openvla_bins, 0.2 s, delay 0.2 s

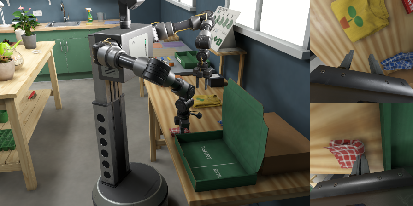R 147 166 1609, -2 79 61, 15 60 -78, 3. L 300 -103 1869, 2 91 41, 85 19 -48, 45. Base. Camera 1658, -2 -91 -41

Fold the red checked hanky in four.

128 128 128 128 128 128 2 128 128 128 128 128 128 105 128 128 128
